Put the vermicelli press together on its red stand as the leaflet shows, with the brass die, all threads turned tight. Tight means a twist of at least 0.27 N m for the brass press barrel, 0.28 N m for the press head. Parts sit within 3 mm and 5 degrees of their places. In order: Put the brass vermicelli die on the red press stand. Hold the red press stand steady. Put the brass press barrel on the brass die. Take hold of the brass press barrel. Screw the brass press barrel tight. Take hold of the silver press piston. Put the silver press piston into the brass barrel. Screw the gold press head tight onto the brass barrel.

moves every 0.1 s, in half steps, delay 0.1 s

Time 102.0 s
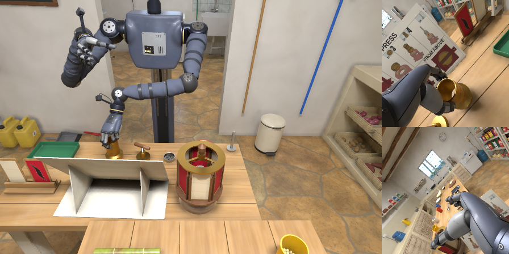C535 R416563456591509459458502409096t515488623i521606624m504606625r487607622l472604602e342622526 L409661453499600500524500597052t515488624i524421626m506422625r491460560l479460554e495606492

L535396552500478500500e523468484
L572414548500476500500e551478487
L603436537502478499500r499499499l500499498e577486491
L622458522502480499500e595492499
L630470510502482499500e603494508
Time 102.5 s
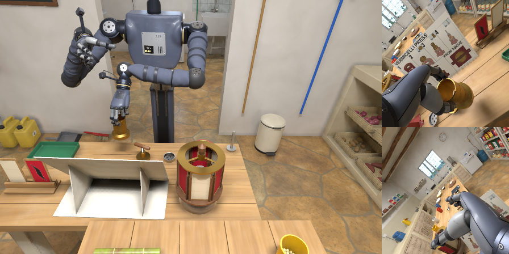C535 R416563456591509459458502409096t515488623i521606624m504606625r487607622l472604602e342622526 L425640464499600500506500600052t515488624i524421626m506422625r490459557l478459552e511601490

L631478501502484499500r500499499e609492517
L629482497501484497500e615492525
L630484495501486497500e614488534
L631486490500488500500e612482544
L632488488500488500500e611478553
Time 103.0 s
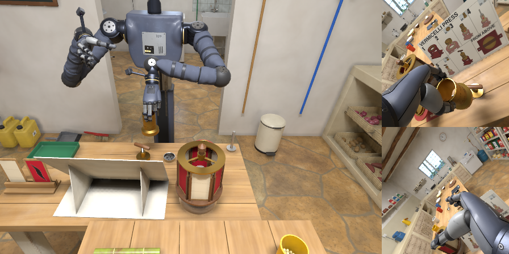C535 R416563456591509459458502409096t515488623i521606624m504606625r487607622l472604602e342622526 L460635463499600500491500600052t515488624i524421626m506422625r490458556l478458551e541598498

L631488486500488500500e606476561
L628486485502488499500e597470565
L627486483501490497500e591468572
L627486483499490498500e583468578
L626490484500490500500e576466581
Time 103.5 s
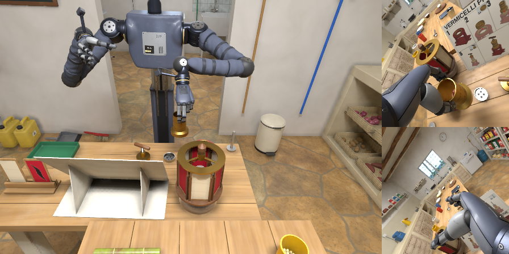C535 R416563456591509459458502409096t515488623i521606624m504606625r487607622l472604602e342622526 L495633459500600500481500598052t515488624i524421626m506422625r490458556l478458551e567591516

L619494482500492500500
L608498483500494500500
L585504486
L561506491499496498500t502480498r500499499
L531504496
